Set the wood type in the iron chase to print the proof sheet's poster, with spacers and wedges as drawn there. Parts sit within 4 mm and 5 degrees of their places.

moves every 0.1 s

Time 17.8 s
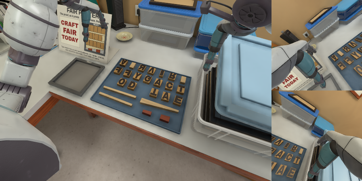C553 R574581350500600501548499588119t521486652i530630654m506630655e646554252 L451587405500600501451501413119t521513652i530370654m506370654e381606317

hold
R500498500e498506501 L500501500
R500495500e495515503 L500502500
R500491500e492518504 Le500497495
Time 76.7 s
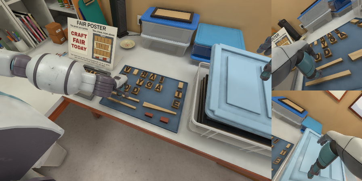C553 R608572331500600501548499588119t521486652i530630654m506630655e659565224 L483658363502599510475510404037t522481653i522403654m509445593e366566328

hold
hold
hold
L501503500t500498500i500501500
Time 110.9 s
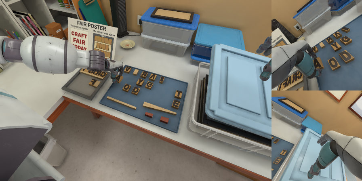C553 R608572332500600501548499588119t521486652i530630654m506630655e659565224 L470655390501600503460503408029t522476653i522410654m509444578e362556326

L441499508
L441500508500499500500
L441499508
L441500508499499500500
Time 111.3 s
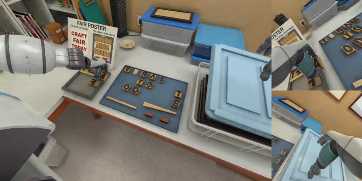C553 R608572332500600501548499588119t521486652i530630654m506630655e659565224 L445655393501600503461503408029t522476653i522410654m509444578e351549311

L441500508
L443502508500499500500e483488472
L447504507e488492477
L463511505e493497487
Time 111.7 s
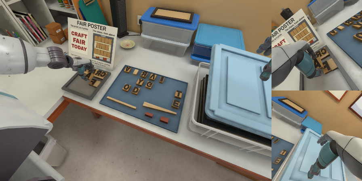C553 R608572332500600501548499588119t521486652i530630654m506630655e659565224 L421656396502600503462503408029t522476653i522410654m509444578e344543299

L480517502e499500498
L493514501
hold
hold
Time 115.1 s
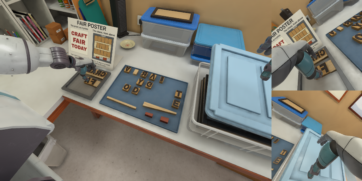C553 R608571332500600501548499588119t521486652i530630654m506630655e659565225 L429655396502600503462503407037t521482653i522403655m509445592e345544301

L559498502500499501500
L563501501
L562499502
L562499501500500500500e529515538
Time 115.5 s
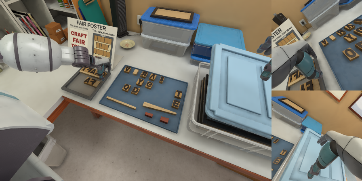C553 R608572331500600501548499588119t521486652i530630654m506630655e659565224 L455655396501600503463503407037t521482653i522403655m509445592e354551315

L562499501
L562498502
L561501500
L562499501e541515536
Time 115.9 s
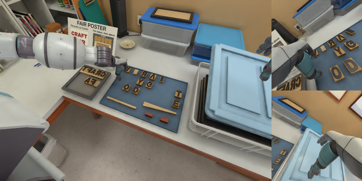C553 R608572332500600501548499588119t521486652i530630654m506630655e659565224 L479655397501600502463503407037t521482653i522403655m509445592e369558332

L562499501500499500500e544514535
L562498501e547514533
L562499501e548514530
L562499501e550513528
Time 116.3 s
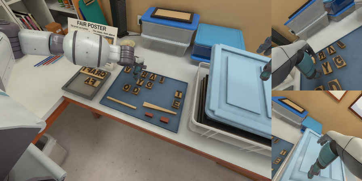C553 R608572332500600501548499588119t521486652i530630654m506630655e659565224 L509654399501600502464502407037t521482653i522403655m509445592e388564347

L562499501e552513525
L561499501e553512522
L561500501e554511520
L560501501e555510517
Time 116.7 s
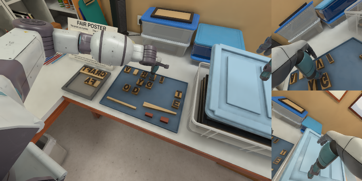C553 R608572332500600501548499588119t521486652i530630654m506630655e659565224 L535654399501600502464502407037t521482653i522403655m509445592e411569357

L550504501e547510511
L533510501e532510505
L516513499e517509502
L505508499
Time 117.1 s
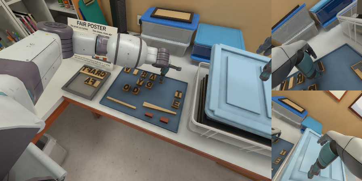C553 R608572332500600501548499588119t521486652i530630654m506630655e659565224 L548658400500600502464502407037t521482653i522403655m509445592e427573360

L500501501501499499500
hold
hold
L499508500
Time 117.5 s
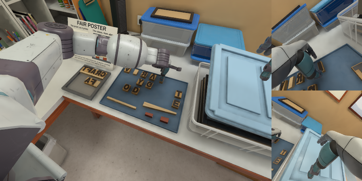C553 R608572332500600501548499588119t521486652i530630654m506630655e659565224 L548658400501600503465503406037t521482653i522403655m509445592e427574360

L498515500
L498519499
L499517499
L499514498
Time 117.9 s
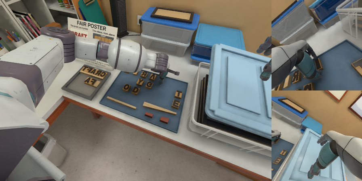C553 R608572332500600501548499588119t521486652i530630654m506630655e659565224 L547666399501600503465503406037t521482653i522403655m509445592e427577359

L499509497
L499505498
hold
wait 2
Lt500497500i500503500
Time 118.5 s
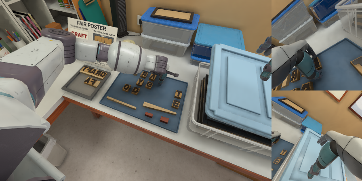C553 R608572332500600501548499588119t521486652i530630654m506630655e659565224 L547668399501600503465503406037t521482653i522403655m509445592e427579359

Lt500495500i500505500
hold
Lt500496500i500505500
Lt500497500i500505500
Lt500501500i500501500
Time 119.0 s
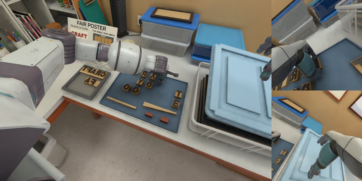C553 R608572332500600501548499588119t521486652i530630654m506630655e659565224 L547668399501600503465503406030t521477653i522408655m509445592e427579359

Lt500496500i500504500m500501499
Lt501491499i501508499m500501496
Lt501488498i501511498
Lm500500496
L500494500t501487498i502512498m500500496e500494502
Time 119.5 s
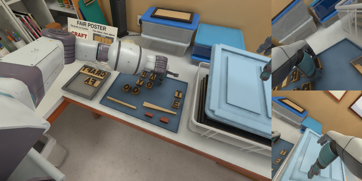C553 R608572332500600501548499588119t521486652i530630654m506630655e659565224 L547668399501600503465503406028t522476653i522410655m509446589e427579359

L500483500m500500496e498489503
L494474500m500500496e490485502
L482471500m500500496e479483499
L466477501e466484495
